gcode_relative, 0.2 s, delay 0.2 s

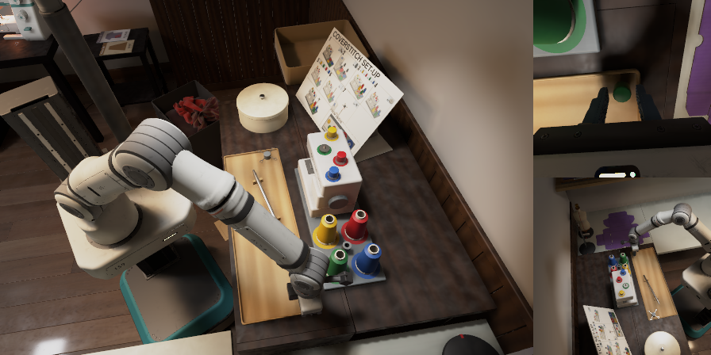R 549 322 897, 0 0 -100, 90 -44 0, 38. Base. Camera 721 135 1762, -52 31 -80, 57 82 -5

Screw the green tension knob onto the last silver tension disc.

G91 G1 X0.0 Y0.0 Z0.0 A0.0 B0.0 C0.0 S0.3
